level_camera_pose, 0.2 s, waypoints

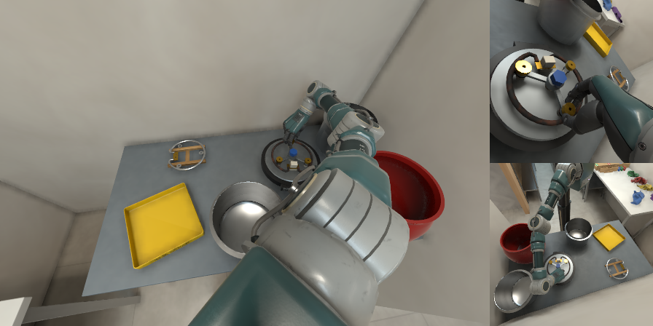R 215 629 548, 0 100 1, -78 0 -63, 19, tips 16 31 124, 24 64 125, 6 66 125, -10 43 55, -22 42 51. Base. Head -48 56. Camera 733, 0 83 56, 100 0 0
R554657387500600501422500437019t500500500i500500500m500500500r500500500l500500500 B500500500 E500500

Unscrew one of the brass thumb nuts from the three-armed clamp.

R554657387500600500455500410004t498518494i499490497m500490497
